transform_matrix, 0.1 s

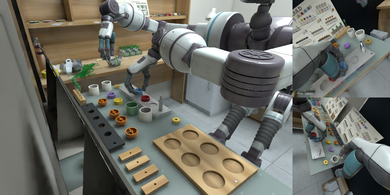R 572 -564 176, 0 0 -100, 77 64 0, 55, tips 22 20 153, 34 96 155, 9 96 155. L 557 -324 52, -1 -4 -100, -95 30 0, 32, tips 21 -31 153, 34 -82 154, 9 -84 154. Camera 1020 336 408, -55 -71 -45, -79 62 -2
right matrix: -0.638 0.770 0.000 0.572 0.770 0.638 0.001 -0.564 0.001 0.000 -1.000 0.176; gripper: 0.055; thumb: 0.022 0.020 0.153; index: 0.034 0.096 0.155; middle: 0.009 0.096 0.155
left matrix: -0.299 -0.954 -0.014 0.557 -0.953 0.299 -0.040 -0.324 0.043 0.001 -0.999 0.052; gripper: 0.032; thumb: 0.021 -0.031 0.153; index: 0.034 -0.082 0.154; middle: 0.009 -0.084 0.154

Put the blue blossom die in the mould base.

right matrix: -0.638 0.770 -0.001 0.572 0.770 0.638 0.001 -0.564 0.001 0.000 -1.000 0.176
left matrix: -0.299 -0.954 -0.015 0.559 -0.953 0.300 -0.047 -0.323 0.049 0.000 -0.999 0.044; gripper: 0.017; thumb: 0.022 -0.039 0.152; index: 0.033 -0.079 0.154; middle: 0.009 -0.079 0.152
